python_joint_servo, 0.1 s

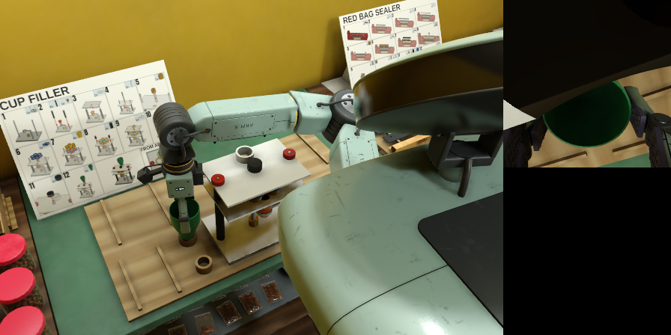R joints 30 100 -78 117 -76 96 13, 595 206 102, 0 0 -100, -97 26 0, 66. Torso joints 618. Base. Camera -91 338 864, 68 -29 -67, -38 -93 2
arm.servo_j([0.530, 1.738, -1.369, 2.040, -1.331, 1.675, 0.233])
arm.gripper.move(0.066)
torso.move(0.618)
base.move(0.000, 0.000, 0.000)

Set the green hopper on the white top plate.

arm.servo_j([0.530, 1.745, -1.359, 2.035, -1.321, 1.682, 0.232])
arm.gripper.move(0.057)
